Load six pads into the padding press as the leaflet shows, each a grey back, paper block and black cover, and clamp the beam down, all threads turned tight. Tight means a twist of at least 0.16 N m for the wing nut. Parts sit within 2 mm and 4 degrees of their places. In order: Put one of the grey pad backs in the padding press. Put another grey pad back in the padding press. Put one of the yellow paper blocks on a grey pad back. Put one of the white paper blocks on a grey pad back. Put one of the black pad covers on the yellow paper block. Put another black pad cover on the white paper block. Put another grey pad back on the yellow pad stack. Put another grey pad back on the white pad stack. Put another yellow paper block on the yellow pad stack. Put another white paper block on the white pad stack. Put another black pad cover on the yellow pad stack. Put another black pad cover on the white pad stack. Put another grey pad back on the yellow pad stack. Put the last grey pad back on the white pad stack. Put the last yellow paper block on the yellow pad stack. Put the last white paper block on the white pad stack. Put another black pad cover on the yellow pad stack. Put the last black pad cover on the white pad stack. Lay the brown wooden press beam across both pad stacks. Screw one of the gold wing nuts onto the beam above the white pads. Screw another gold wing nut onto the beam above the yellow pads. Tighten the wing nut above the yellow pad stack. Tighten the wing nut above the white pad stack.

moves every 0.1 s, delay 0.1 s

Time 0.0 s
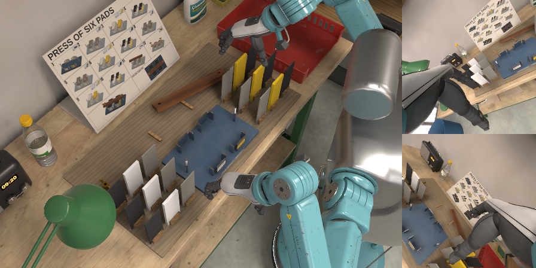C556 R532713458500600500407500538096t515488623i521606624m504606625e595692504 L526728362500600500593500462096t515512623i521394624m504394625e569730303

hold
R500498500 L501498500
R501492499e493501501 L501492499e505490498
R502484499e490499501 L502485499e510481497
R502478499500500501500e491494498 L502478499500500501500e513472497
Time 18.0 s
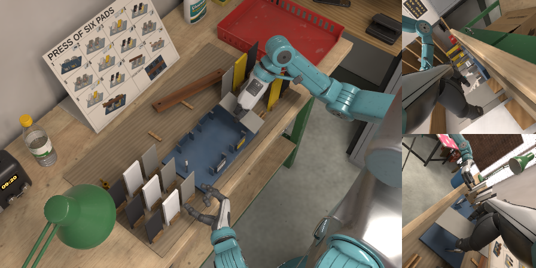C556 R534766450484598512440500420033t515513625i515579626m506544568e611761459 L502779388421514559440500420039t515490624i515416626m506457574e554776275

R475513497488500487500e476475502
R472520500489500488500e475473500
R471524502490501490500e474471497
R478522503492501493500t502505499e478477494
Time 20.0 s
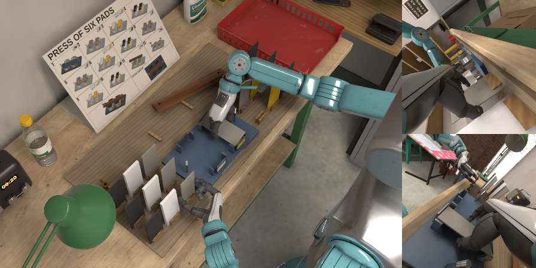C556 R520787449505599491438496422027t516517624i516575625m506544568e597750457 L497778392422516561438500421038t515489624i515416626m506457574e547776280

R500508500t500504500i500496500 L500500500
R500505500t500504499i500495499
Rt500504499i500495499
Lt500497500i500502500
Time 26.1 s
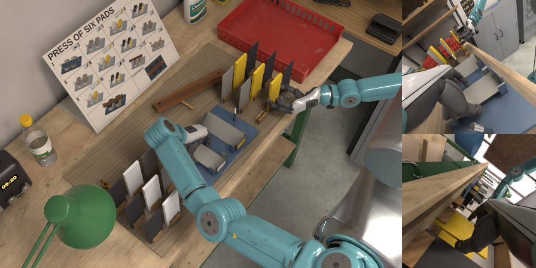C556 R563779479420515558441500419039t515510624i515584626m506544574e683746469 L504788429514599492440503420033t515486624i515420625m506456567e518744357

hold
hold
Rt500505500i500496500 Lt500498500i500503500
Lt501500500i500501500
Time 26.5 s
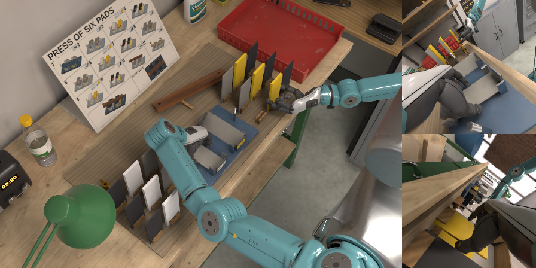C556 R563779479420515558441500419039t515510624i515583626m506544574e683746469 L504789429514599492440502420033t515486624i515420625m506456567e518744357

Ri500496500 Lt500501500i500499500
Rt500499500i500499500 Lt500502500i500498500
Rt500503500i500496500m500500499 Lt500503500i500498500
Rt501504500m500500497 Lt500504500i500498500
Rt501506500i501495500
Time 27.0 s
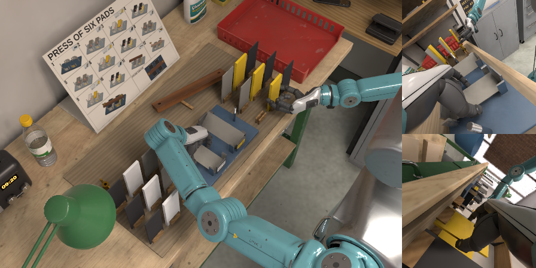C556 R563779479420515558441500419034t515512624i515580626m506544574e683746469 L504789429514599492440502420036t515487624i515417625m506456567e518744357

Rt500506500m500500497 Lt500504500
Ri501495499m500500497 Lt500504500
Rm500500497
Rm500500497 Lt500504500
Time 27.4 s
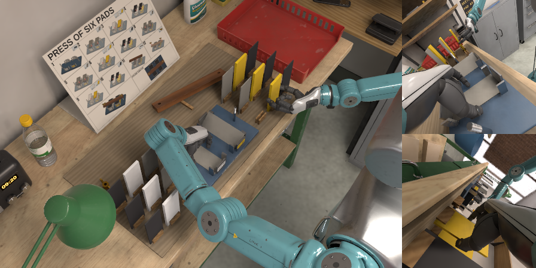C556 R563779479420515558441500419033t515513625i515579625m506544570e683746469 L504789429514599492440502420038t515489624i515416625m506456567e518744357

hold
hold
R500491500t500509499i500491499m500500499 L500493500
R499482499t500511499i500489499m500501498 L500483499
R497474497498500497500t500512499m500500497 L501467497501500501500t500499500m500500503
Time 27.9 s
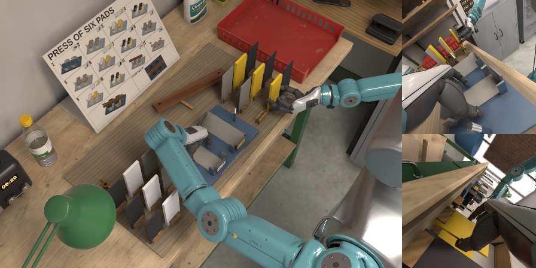C556 R563778479420516558441499419033t515513625i515579625m506544567e684745469 L504788429514599492440502420041t515492624i515416625m506456567e518744357

R496473494494500493500i501489499m500500497e501521486 L502458493502500503500m500501504
R496479492492500490500m500501498e495527486 L504461485504500506500t500498500m500501505e485505475
R495487491491500488500e487522493 L507470477506500510500e482510462
R493490490490501487500 L507480470508500512500m500500502e484514456
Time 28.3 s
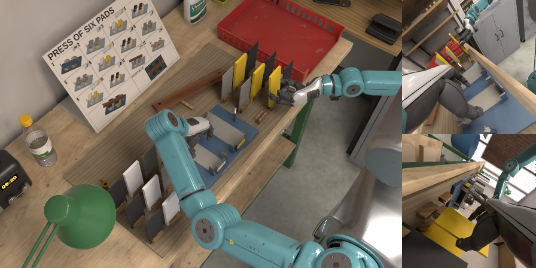C556 R562768477422527556441499419033t515514625i515579625m506544564e684752465 L505773426509599495440502420040t515491624i515416625m506457572e514744351

R493490489488501486500 L505485467510501513500e488516455
R493491489488501485500 L501492467511501513500m500500501
R492490489488500484500 L497496467511500513500
R490490489488500484500 L495499467512500513500
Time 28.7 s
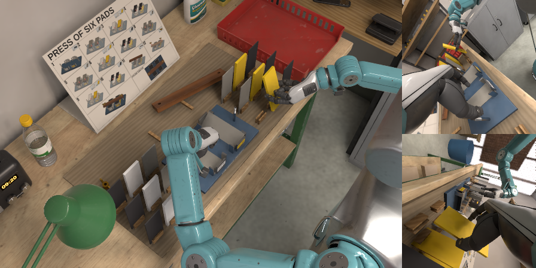C556 R560765472431551551440500420033t515514625i515579625m506545563e675756468 L506766414489599508440500420039t515490624i515416625m506457574e509751332

R489492489487501485500 L495499467512500514500
R486495487487501485500 L495500468511500514500
R482497487487500485500 L495500468511500514500
R477499486488500485500 L495501469511501514500
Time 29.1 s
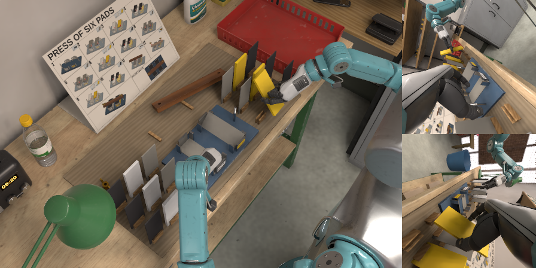C556 R556763467446573541439500420033t515514625i515579625m506545563e658755474 L504765400468592524440500420039t515490624i515416625m506457574e511756311

R474501485488500485500 L495501470511501514500
R473502484487500485500 L494503473512500513500
R472503485487500485500 L494506476512500513500
R472503485488500485500 L493509481511500514500
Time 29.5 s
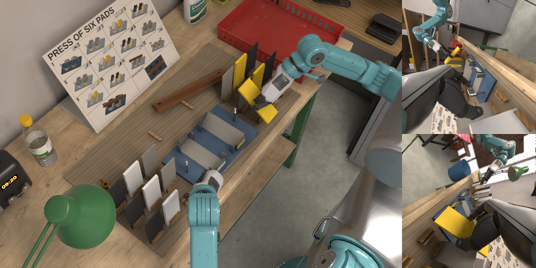C556 R546764460465590527439500420033t515514625i515579625m506545563e636754475 L502765388450578538440500420039t515490624i515416625m506457574e517757289

R472503484488500485500 L493511485511500515500
R471505485488500485500 L493513488512500515500
R470508487488500486500 L493514489512500514500
R468515492488500486500 L492514490512500514500e525503476
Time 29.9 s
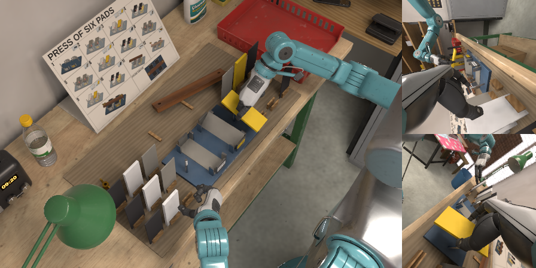C556 R535766452487599510440500420033t515514625i515579625m506545563e616750471 L499769382435558549440500420039t515490624i515416625m506457574e527757272

R465524497487500487500 L492514490512500514500
R469526501489500490500 L492515491512500514500
R479521502493500494500 L491515491511500514500
R489513502497501497500 L493513492510500513500
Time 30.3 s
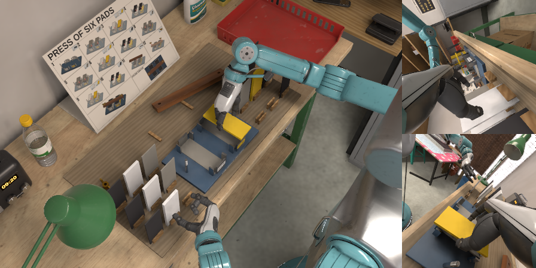C556 R522774448507599492440498420033t515514625i515579625m506545563e598744462 L495774378425534557439500420039t515490624i515416625m506457574e537756264

L494510493509499511500
L496507495506499507500
L499503498503500503500
L500501500
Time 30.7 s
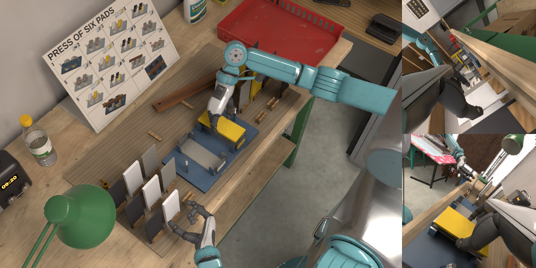C556 R520777449510599489439498421033t515514625i515579625m506545563e594742459 L492778375421515559440500420039t515490624i515416625m506457574e538754261

hold
hold
R500503500501502500500 L497500503499501499500
R499506501502503500500 L493501506
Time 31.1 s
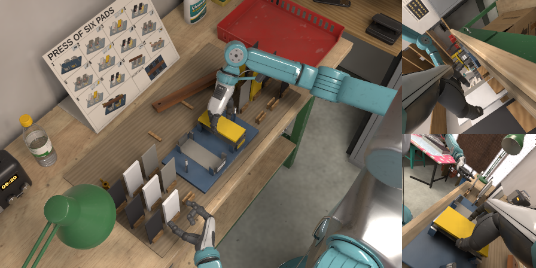C556 R520777449510599490439498421033t515514625i515579625m506545563e595742459 L492778375421514560440500420039t515490624i515416625m506457574e538754261

R499510501 L490501508499501499500
R500511500 L490501508499501499500
R500513500 L491500507
R500514500 L493500505
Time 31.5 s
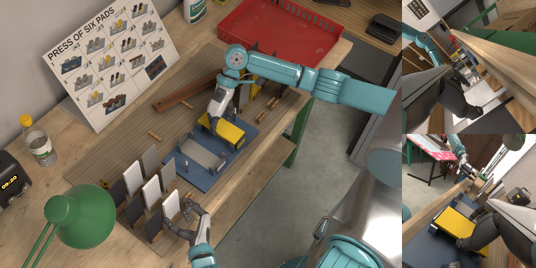C556 R519781449509599491437499422033t515514625i515579625m506545563e596744459 L489779377422516561438500421039t515490624i515416625m506457574e533752263

R500515500 L496500503
R500514500
R500512500 L500500500
R500509500
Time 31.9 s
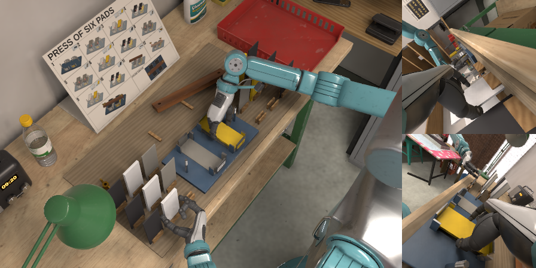C556 R519787449509599491437499422033t515514625i515579625m506545563e596746458 L487779379422516561438500421038t515490624i515416625m506457574e531751265

R500505500
hold
Rt500508499i501492499m500500499 Lt500498500i500503500
Rt500503500i500497500m500500499 Lt500496500i500505500
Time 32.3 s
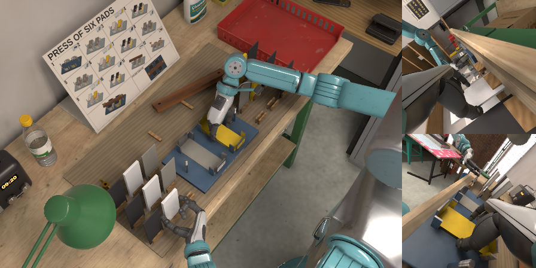C556 R520789449509599491437499422033t515514625i515579625m506545563e596747458 L487778379422516561438500421039t515490624i515416625m506457574e531751265

Rt500499500i500501500m500500501 Lt500496500
Rt500499500i500501500m500500501 Lt500496500i500505500
Rt500498500i500501500 Lt500499500i500502500
Rt500497500i500502500 Lt500495500i501506500m500500499
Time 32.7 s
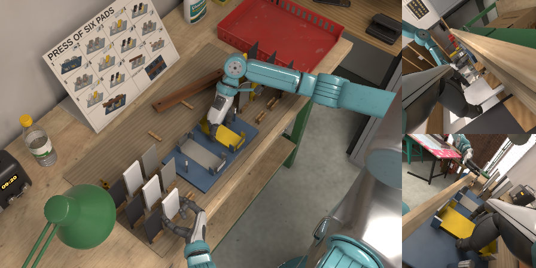C556 R519789449509599491437499422035t515513625i515581625m506545564e596747457 L487779379422516561438500421034t515488624i515421626m506457574e531751265

Rt500496500i500503500 Lt500490499i501509499m500500497
Rt500495500 Lt501489499i501510499
Ri500501500 Lt501488499i501511499m500500497
Rt500496500 Lm500500497
Lm500500497
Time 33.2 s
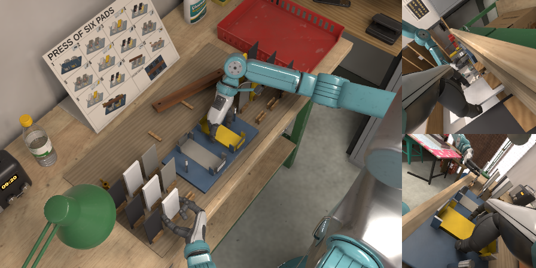C556 R519789449509599491437499422040t515510625i515584625m506545564e596747458 L487778379422516561438500421033t515487624i515422626m506457571e531751265

Li501511498m500500497
hold
Lm500500497
R500496500 L500495500
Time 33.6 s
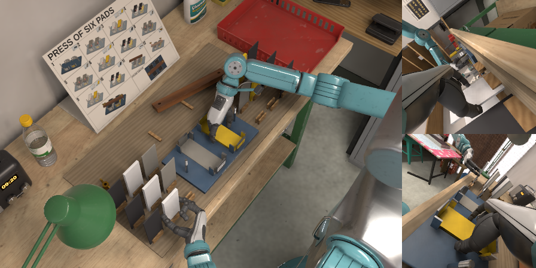C556 R519789449509599491437499422041t515509625i515584625m506545564e596747458 L487778379422516561438500421033t515487624i515422625m506457567e531751265

R500487500 L500487500m500500497
R502473500t500501500m500499503 L501479502499500498500
R506459499501500502500t500502500m500499506 L504474504496500495500
R516455499505499505500m500500506 L506475506493500492500m500498499
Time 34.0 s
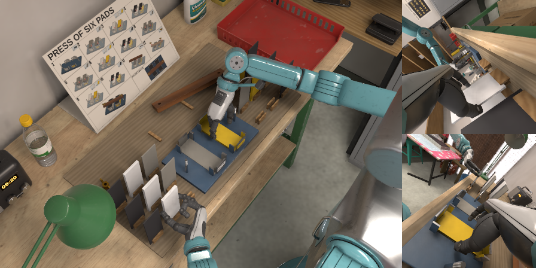C556 R520782449509599491437499422041t515508625i515584625m506544565e596745459 L487772379423519561438500421033t516487625i515422625m506457564e531751264

R529462499509498509500m500500506 L508482507490500488500e495506510
R538474503511498512500t500501500m500499505 L510488509488500486500e491508516
R541485511512498514500 L510490510488500486500
R541493517512499514500 L509490510488499485500
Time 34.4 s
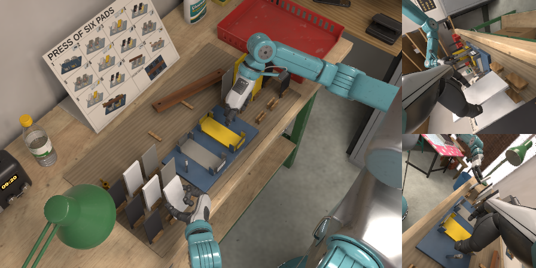C556 R532767451494600505439500421039t515509625i515584625m506543573e608748467 L491766382428540556438500421034t516487625i515422625m506455563e528753268

R541497520512500514500 L509490510487499485500
R540499522512500515500 L509491511487500485500
R539500523512499515500 L509493513487500485500
R539500523512499514500 L510494516488499485500
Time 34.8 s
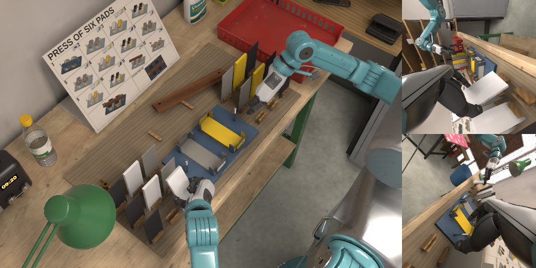C556 R548765461471593522439500421039t515509625i515584625m506543574e632753475 L495763387440565547439500421034t516487625i515422625m506455563e520753279

R539500523512500514500 L509496520488499485500
R537502522512500515500 L509499523487500485500
R534504520512500515500 L510501527487500485500
R529507518512500515500 L510502530488500485500
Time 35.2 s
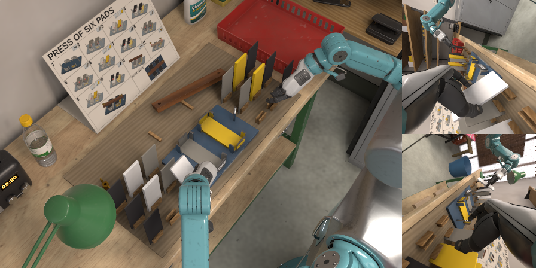C556 R563765471451579537439500420039t515509625i515584625m506543574e660753475 L499763395456584533440500420034t516487625i515422625m506455563e511753296

R523510516513500515500 L510503530488500485500
R518513514513500515500 L509504530488500485500
R515514513512500515500e531509472 L509503531488500485500
R514516513512500515500e524516469 L509505531488500485500
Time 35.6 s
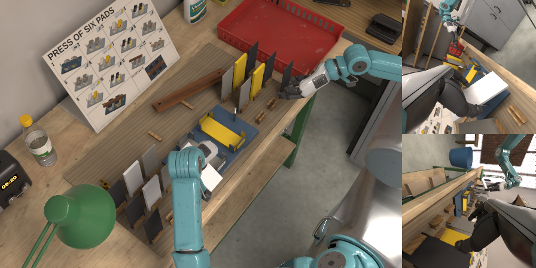C556 R571768479435558549440500420039t515509625i515584625m506543574e683749468 L503765408477596517440500420034t516487625i515422625m506455563e508751318

R514517514513500514500e519519467 L508507532488500485500
R514516514513500514500e513524465 L504513533488500486500
R514516514513501515500 L498521534490500486500
R512515513512501514500 L493526531492499488500
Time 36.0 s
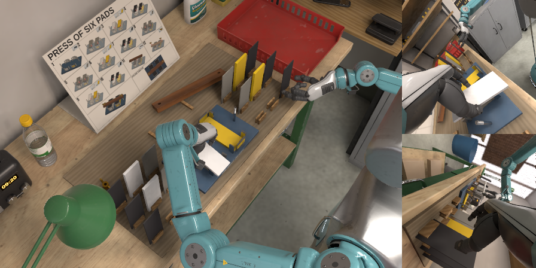C556 R576774485425534557440500420039t515509625i515584625m506543574e691757454 L506769421500600501439501421034t516487625i515422625m506455563e509746338

R510513510510500511500 L493522523494499491500
R507508507508500508500 L495514514497500495500
R503504503 L497507506499500498500
R500501501502500501500
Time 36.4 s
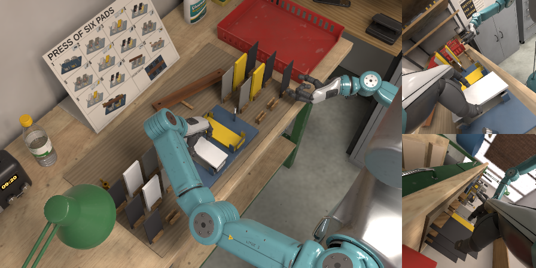C556 R580778489421515560439500421039t515509625i515584625m506543574e689771439 L504777429513599493439503420034t516487625i515422625m506455563e514740353

hold
hold
R497501503499499499500 L500502501497500498500
R493502506498498498500 L500505502494500496500t500490499i501509499
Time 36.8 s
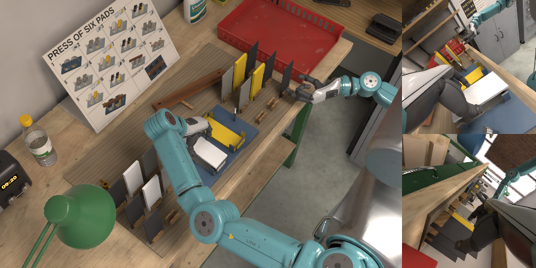C556 R580778490421514560439500420039t515509625i515584625m506543574e688772438 L504777429513599493440502420034t516487625i515422625m506455563e514740354

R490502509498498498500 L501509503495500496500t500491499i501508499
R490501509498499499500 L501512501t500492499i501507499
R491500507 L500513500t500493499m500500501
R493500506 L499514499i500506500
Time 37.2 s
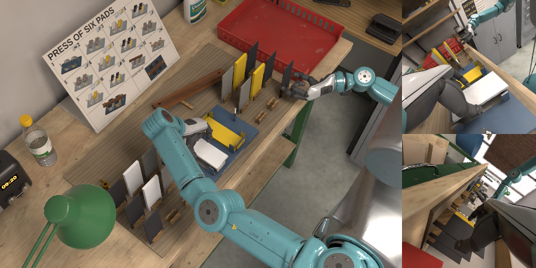C556 R575779493420517558441499419039t515509625i515584625m506543574e685771443 L504781430518598488440501420034t515487624i516422625m506455563e517737359

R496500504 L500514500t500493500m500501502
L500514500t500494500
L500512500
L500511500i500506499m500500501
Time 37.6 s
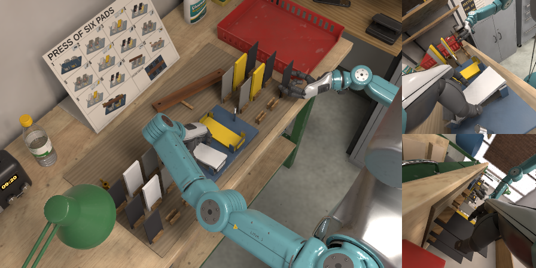C556 R574779494420517558441499419039t515509625i515584625m506543574e683771445 L504787430518598488440501420034t515487624i515422626m506456565e518738360

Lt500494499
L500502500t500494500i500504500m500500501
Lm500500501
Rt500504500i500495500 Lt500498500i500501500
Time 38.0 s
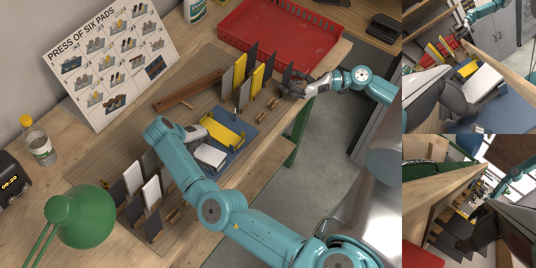C556 R574779494420517558441499419039t515509625i515584625m506543574e683771445 L504789430518598488440501420027t515483624i515426625m506456566e519738361

Lt500501500i500500499m500500499
Rt500504500i500495500 Lt500502500i500499500m500500499
Rt500499500i501500500 Lt500502500i500498500
Rt500502500i501496500 Lt500503500i500497500
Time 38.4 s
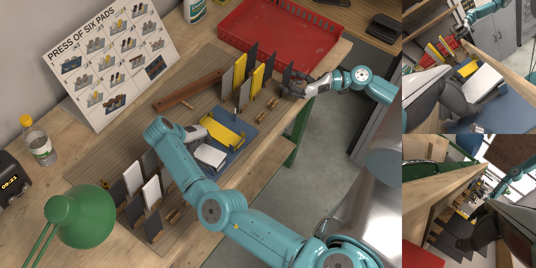C556 R574779494420517558441499419034t515512625i515580625m506543574e683771445 L504789430518598488440501420029t515485624i515426625m506456565e519739361

Rt500504500m500500497 Lt500503500i500496500
Ri500495500 Lt500507500i500491500m500501503
Rt500505500i500495500m500500497 Lt500507500m500500506
Rm500500497 Lt500507500i500496501m500500506
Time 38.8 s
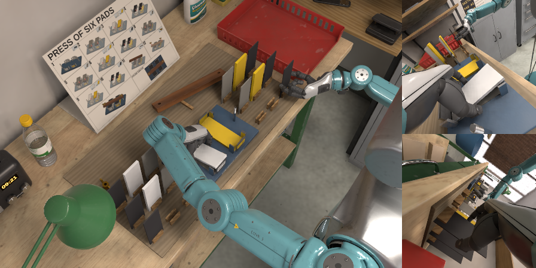C556 R574779494420517558441499419034t515512625i515579626m506543571e683771445 L504789430518598488440501420037t515489624i515419625m506456567e519739361

Rm500500497 Lt500505500m500500505
hold
Lt500501500m500500502
Lt500498500
Lt500497500
hold
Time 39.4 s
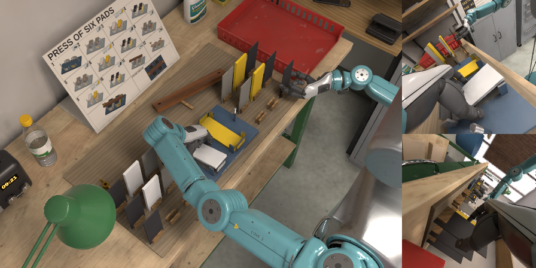C556 R574779494420517558441499419033t515512625i515579626m506543568e683771445 L504789430518598488440501420042t515493624i515416626m506456574e519739361

hold
L500498500501500501500t499498500
L501495499502500501500
L502492497503500502500t500498500
L503491496503500503500
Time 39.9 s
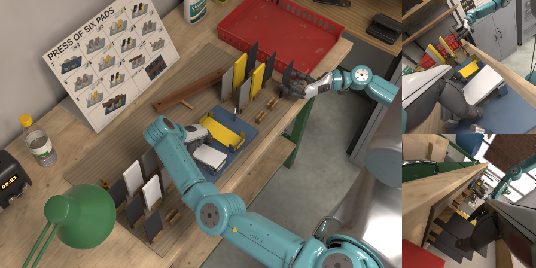C556 R574779494420517558441499419033t515512625i515579626m506543568e683771445 L505788429516598489440501420040t515491624i515416626m506456574e518740359

L503492497503500503500
L502494498
hold
hold
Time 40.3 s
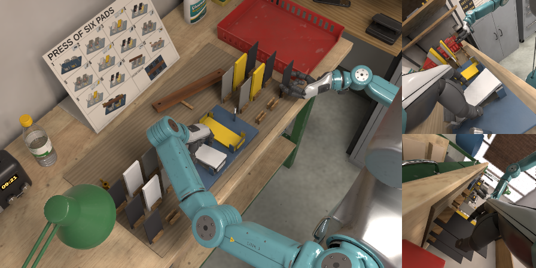C556 R574779494420517558441499419033t515512625i515579626m506543568e683771445 L505785428513599493440502420039t515490624i515416626m506456574e515744353

hold
Lt500498500i500501500
Lt500496500i500503500
Lt500496500
Lt500496500i500504500
Lt500496500i500504500
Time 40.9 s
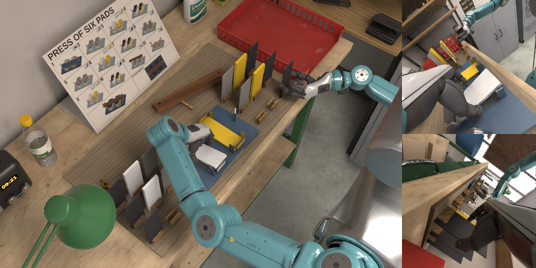C556 R574779494420517558441499419033t515512625i515579626m506543568e683771445 L505785428513599492440502420034t515487625i515419626m506456574e515744353

Lt500499500i500502500
Lt501495499i501506499m500500498
Lt501490499i501510499m500500497
Lm500500497
Lt500488499i500511499m500500497
Li501511499m500500497
Lm500500497
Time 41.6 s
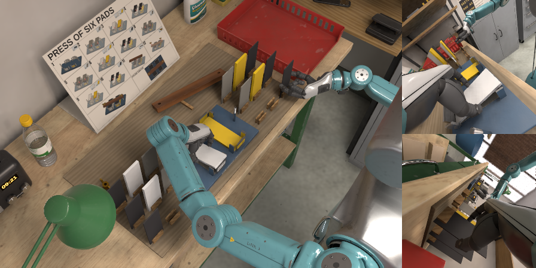C556 R574779494420517558441499419033t515512625i515579626m506543568e683771445 L505785428513599492440502420032t515486624i515421626m506456570e515744353

Lm500500497
hold
L500497500m500500497
L500493500501500501500
L500490500503500503500
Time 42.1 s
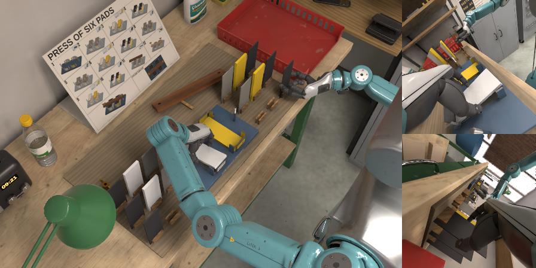C556 R574779494420517558441499419033t515512625i515579626m506543568e683771445 L505784428513599492440502420032t515486624i515421626m506456566e515744353

L500489500506500507500t501489499m500499498
L500490500508500509500
L500491500509500510500
L500492500508500509500
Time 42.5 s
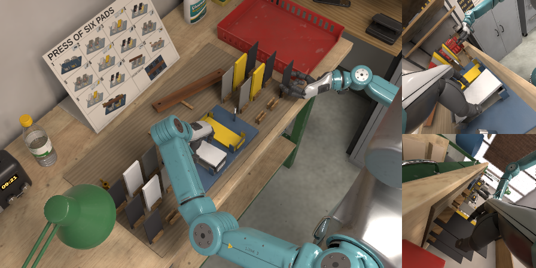C556 R574779494420517558441499419033t515512625i515579626m506543568e683771445 L505780429504600500440502420033t515486624i515421626m506455563e514746348

L499493500506500507500
L500496500504500505500
L500498500
hold
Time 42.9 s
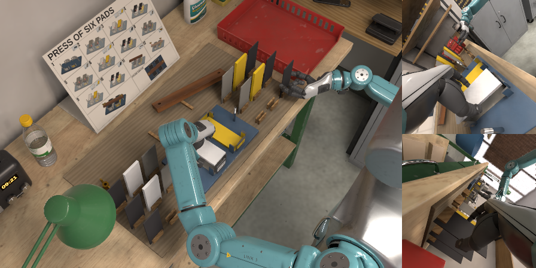C556 R574779494420517558441499419033t515512625i515579626m506543568e683771445 L504777429492599508440502420033t515486624i515421626m506455563e513749343

hold
L500500500
hold
L500502500
L500505500
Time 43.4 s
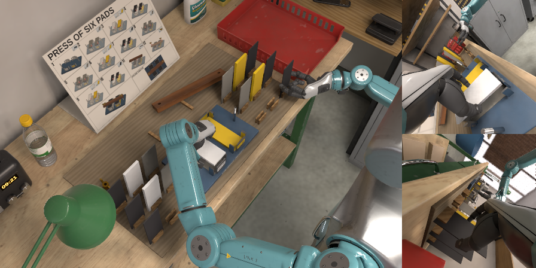C556 R574779494420517558441499419033t515512625i515579626m506543568e683771445 L504777429492599509439502420033t515486624i515421626m506455563e512749343

L500509500500499501500
L500511500
L500513500
L500514500
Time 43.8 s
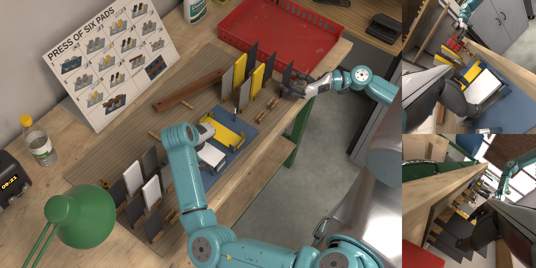C556 R574779494420517558441499419033t515512625i515579626m506543568e683771445 L504781429491599509440501420033t515486624i515421626m506455563e513750343

L500515500
L500514500
L500512500
L500510500t501491499i500508499
